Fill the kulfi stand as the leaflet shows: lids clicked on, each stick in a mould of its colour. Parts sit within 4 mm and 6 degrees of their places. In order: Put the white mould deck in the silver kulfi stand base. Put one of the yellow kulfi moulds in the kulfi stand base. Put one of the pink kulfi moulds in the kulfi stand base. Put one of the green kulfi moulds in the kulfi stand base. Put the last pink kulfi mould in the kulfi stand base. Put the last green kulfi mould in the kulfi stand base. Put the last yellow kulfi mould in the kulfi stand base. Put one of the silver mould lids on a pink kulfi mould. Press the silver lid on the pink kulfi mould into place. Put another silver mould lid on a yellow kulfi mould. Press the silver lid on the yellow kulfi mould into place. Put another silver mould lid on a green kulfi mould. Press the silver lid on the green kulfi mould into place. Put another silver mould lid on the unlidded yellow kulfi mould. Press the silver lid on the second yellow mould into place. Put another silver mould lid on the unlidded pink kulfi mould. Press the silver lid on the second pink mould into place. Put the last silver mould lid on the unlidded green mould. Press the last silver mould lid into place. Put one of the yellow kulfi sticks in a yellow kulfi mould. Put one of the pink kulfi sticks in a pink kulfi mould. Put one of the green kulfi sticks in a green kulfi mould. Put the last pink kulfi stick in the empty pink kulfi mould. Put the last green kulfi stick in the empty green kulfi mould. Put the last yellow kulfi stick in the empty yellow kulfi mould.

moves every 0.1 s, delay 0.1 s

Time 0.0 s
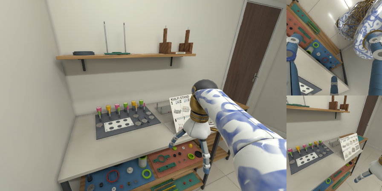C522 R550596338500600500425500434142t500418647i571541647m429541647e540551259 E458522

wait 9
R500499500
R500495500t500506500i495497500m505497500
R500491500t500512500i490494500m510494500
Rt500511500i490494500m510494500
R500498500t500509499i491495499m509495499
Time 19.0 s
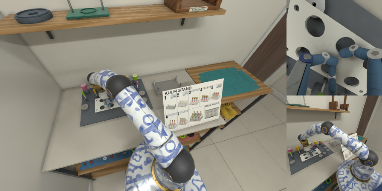C550 R443678383519598506406520473014t500500627i522507632m479506632e480580326 E486550

R554488513500501500500
R553488513
R553488514
R552488515
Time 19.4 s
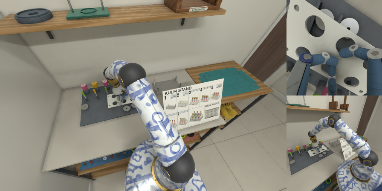C550 R466673389519598506406520474014t500500627i522507632m479506632e493569327 E486550

R551488517499501499500
R551488518
R550488520
R550489522
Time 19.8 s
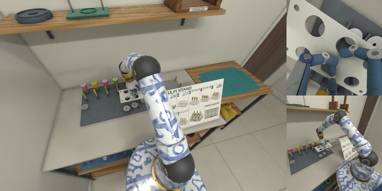C550 R489668396520598505405520474014t500500627i522507632m479506632e504564329 E486550

R549489523
R548488525
R547488526
R546489528501501500500
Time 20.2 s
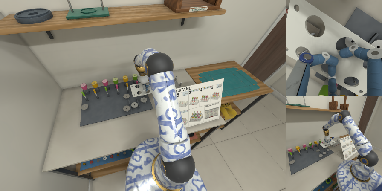C550 R511663406520598505405520474014t500500627i522507632m479506632e515564333 E486550

R546489529
R546489530
R545489531
R545493531
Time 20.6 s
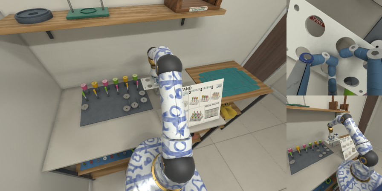C550 R531658418520598505405520475014t500500627i522507632m479506632e525570339 E486550

R544499530
R540510528
R533520523
R520524514
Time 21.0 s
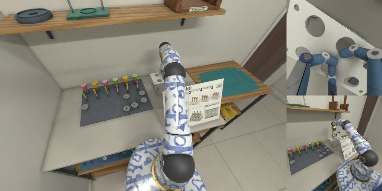C550 R550658431520598505405520475014t500500627i522507632m479506632e534586347 E486550

R509522506
R502512502
hold
hold
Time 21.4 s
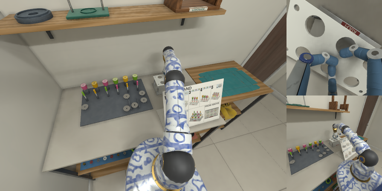C550 R556667434520598505405520476014t500500627i522507632m479506632e537596351 E486550

R499499500
hold
hold
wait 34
R500504501499500501500
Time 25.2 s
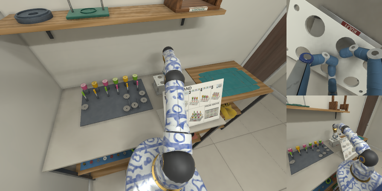C550 R555667435520598505405521476014t500500627i522507632m479506632e536596351 E486550

R501508501
R502511501499500502500
R501510501499499502500
R501509501
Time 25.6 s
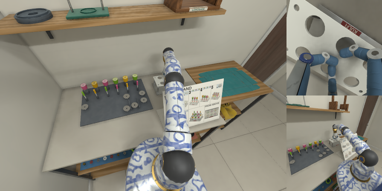C550 R556670435518598504405519475014t500500627i522507632m479506632e537601352 E486550

R500508501
R500506500
R500505500
R500504500
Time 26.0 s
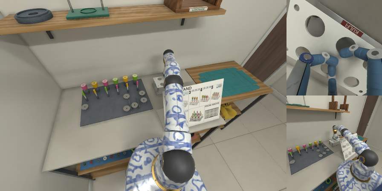C550 R556674435517598504405518474014t500500627i522507632m479506632e538605352 E486550

R500504499
R500504499
Ri486498493
hold
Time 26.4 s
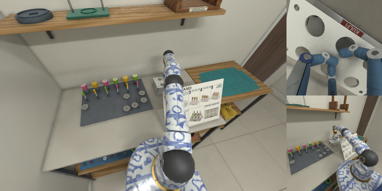C550 R556674436517598504405518475014t500500627i523507631m479505631e538604353 E486550

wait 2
R500494500
R500486500
R500487500
hold
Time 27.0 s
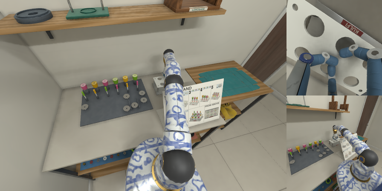C550 R556672435517598504405518475014t500500627i522507631m479505632e538604352 E486550

hold
R500499499
hold
hold
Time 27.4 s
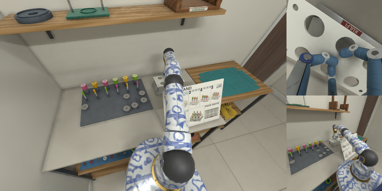C550 R556671435517598504405518474014t500500627i522507631m479505631e538603352 E486550

hold
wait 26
R500501500500500501500
hold
R500502500500500501500
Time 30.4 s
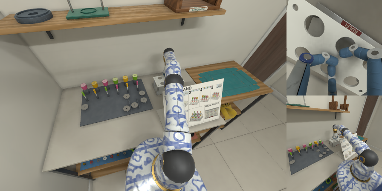C550 R556671435517598504405517474014t500500627i522507631m479505631e538603352 E486550

R500502500500500501500
R500504500
R500506500
R500507500
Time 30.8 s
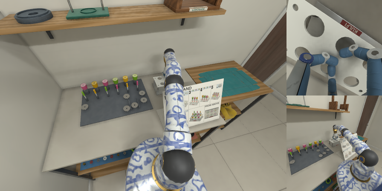C550 R556672435516599504405516474014t500500627i522507631m479505631e538604352 E486550

R500506500
R500504500
R500503499
R500504499
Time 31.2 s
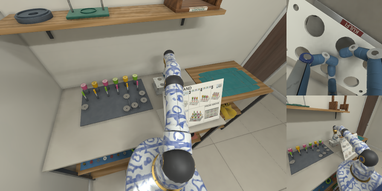C550 R556674436516599504405516474014t500500627i523507631m479505631e538605353 E486550

hold
hold
R501503500499500500500
R501499500
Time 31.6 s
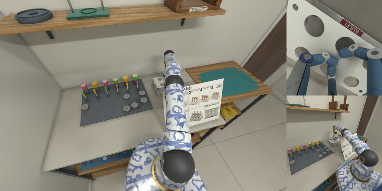C550 R556674436515599504405516475014t500500627i523506631m479505631e538605353 E486550

R500490500
R500485500
R500489499
hold
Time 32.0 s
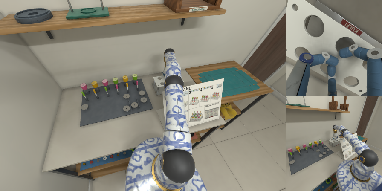C550 R556671435515599503405516474014t500500627i522506631m479505631e538605352 E486550

hold
hold
hold
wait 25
R500500499
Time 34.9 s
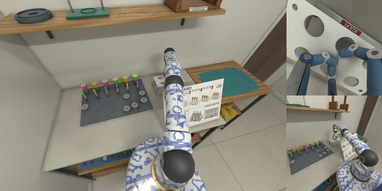C550 R556671435515599503405516474014t500500627i522506631m479505631e538605352 E486550

R500501499
R500502499
R500503499
R500504500
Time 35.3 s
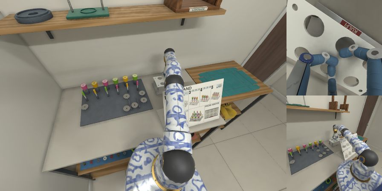C550 R556672435515599503405516474014t500500627i522506631m479505631e538604352 E486550

R500506500
R499506500
R500505500
R500504500
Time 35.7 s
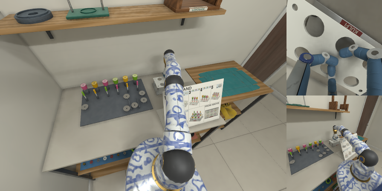C550 R556674435515599503405516474014t500500627i522506631m479505631e538605352 E486550

R500504500
hold
hold
hold
R501493499
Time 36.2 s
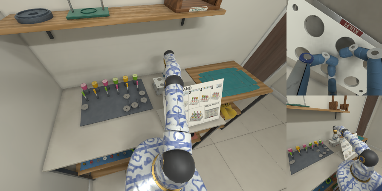C550 R555675436515599504405516474014t500500627i523507631m479505631e538605353 E486550

R501485499
R500487500
R500494500
hold
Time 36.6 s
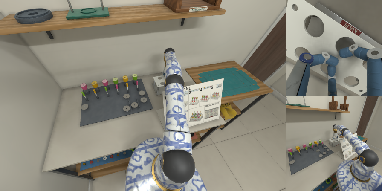C550 R556671435515599504405516474014t500500627i523507631m479505631e538604352 E486550

hold
hold
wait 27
R500500500500501501500
R500501500
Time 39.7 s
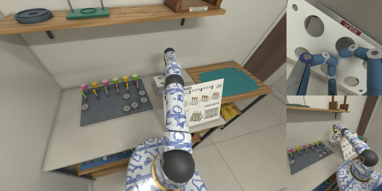C550 R556671435515599503405516475014t500500627i523507631m479505631e538604352 E486550

R500502500
R499502500
R499504500
R500506500
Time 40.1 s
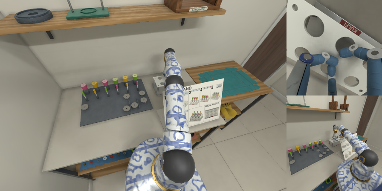C550 R555672435515599503404515475014t500500627i523507631m479505631e538605352 E486550

R501506500
R500505500
R500504500
R500504499
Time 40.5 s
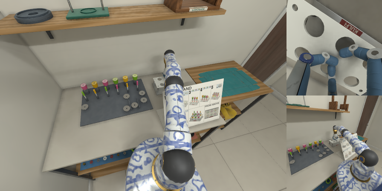C550 R555674435515599503404515475014t500500627i523506631m479505631e538606353 E486550

hold
hold
R500503500
R500502500
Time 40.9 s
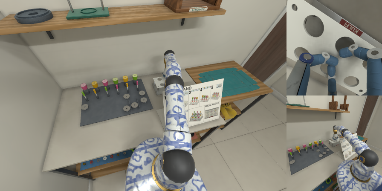C550 R556675436514599504404515475014t500500627i523506631m479505631e539605353 E486550

R500495500
R501486500
R500486499
R500493499
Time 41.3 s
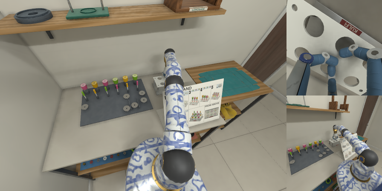C550 R556671435514599503404515475014t500500627i523506631m479505631e538605352 E486550

hold
hold
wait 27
R499500500
R499501500
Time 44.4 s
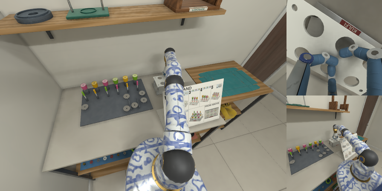C550 R556671435515599503404515475014t500500627i523506631m479505631e538605352 E486550

R499502499499500499500
R499503499
R499504500
R500506499
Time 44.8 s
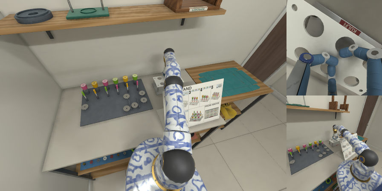C550 R555672435515599502404516475014t500500627i523506631m479505631e538606353 E486550

R500506499
R500505500
R500504500
R500504500
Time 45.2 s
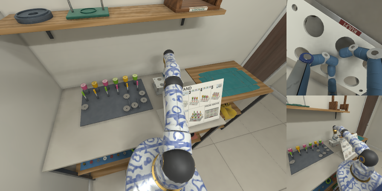C550 R555674435515599502404516475014t500500627i523506631m479505631e538607353 E486550

R501502500
hold
hold
hold
